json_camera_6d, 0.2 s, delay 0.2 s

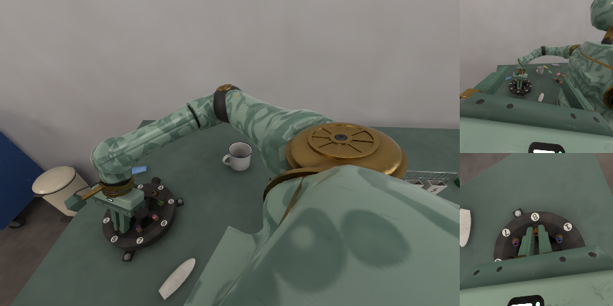R -289 195 474, -17 90 40, -95 -26 19, 10. L -334 207 -40, 39 -59 71, 91 36 -20, 110. Base. Head -61 44. Camera 529, 0 -72 -69
{"right": {"position": [-0.289, 0.195, 0.474], "rotation": [-0.277, 0.344, -0.897, -0.946, -0.263, 0.192], "gripper": 0.010}, "left": {"position": [-0.334, 0.207, -0.040], "rotation": [0.134, -0.725, -0.676, 0.911, 0.358, -0.204], "gripper": 0.110}, "base": [0.000, 0.000, 0.000], "head": [-1.065, 0.768]}

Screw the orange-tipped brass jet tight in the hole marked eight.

{"right": {"position": [-0.289, 0.194, 0.473], "rotation": [-0.456, 0.282, -0.844, -0.874, -0.324, 0.363], "gripper": 0.022}, "left": {"position": [-0.334, 0.207, -0.040], "rotation": [0.134, -0.725, -0.676, 0.911, 0.359, -0.203], "gripper": 0.110}, "base": [0.000, 0.000, 0.000], "head": [-1.064, 0.768]}
